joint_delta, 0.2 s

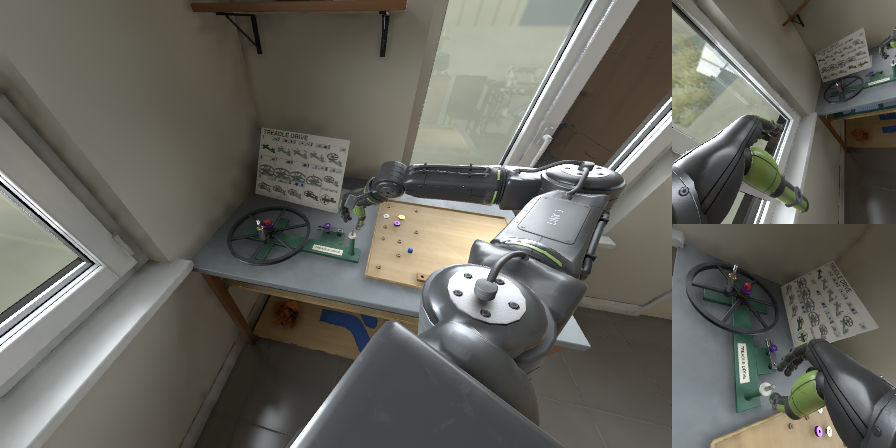R joints 77 102 -88 119 64 -48 39, 382 -479 163, 1 -2 -100, 98 -19 1, 33, tips 15 23 124, 24 71 125, 6 71 125, -10 40 66, -21 40 59. L joints 115 85 -30 130 -54 102 -143, 205 270 500, 24 -11 -97, -86 43 -26, 96, tips 15 12 123, 21 -106 124, 4 -106 125, -13 -107 122, -28 -104 102. Torso joints 402. Base. Head -48 42. Camera 75 -63 618, 50 -55 -67, -74 -67 0

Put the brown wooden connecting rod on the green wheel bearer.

R505498516504508470509501t499500500i500500500m500501500r500500500l500500500
